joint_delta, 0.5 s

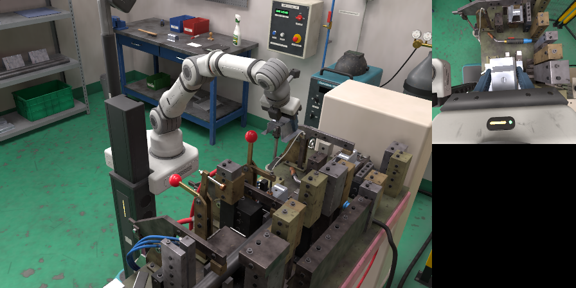R joints 105 36 45 -150 -105 -99, 15 -605 1376, 51 1 -86, 2 -100 0, 54. Torso joints 602. Base. Camera -951 -1116 1933, 66 55 -51, 64 -77 2

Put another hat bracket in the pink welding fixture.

R500499500500499500490 B387500488
